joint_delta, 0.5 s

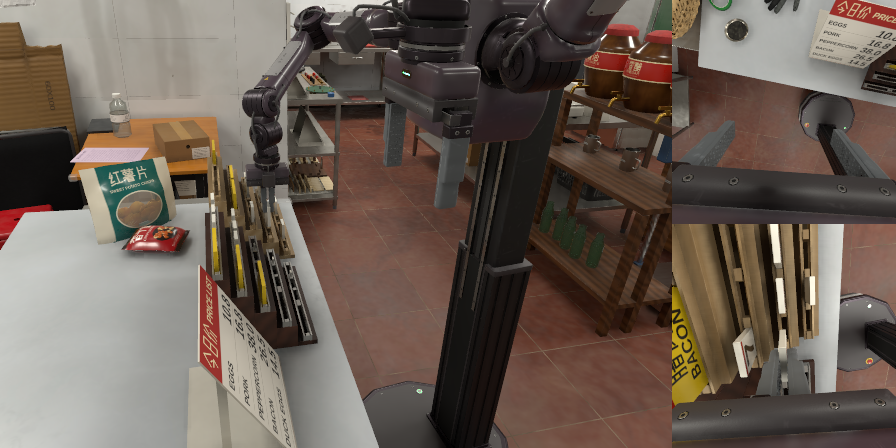R joints 83 63 -119 102 -56 -10 43, 403 -324 153, 0 0 -100, -99 11 0, 7. L joints -3 138 0 101 -75 46 109, 405 452 547, 0 0 -100, 0 -100 0, 110. Torso joints 935. Base. Camera 664 895 743, -31 -83 -46, -94 34 3

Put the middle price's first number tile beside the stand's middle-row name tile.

R515341555489422513657493 L501498500502501498502500 T501 B500500500
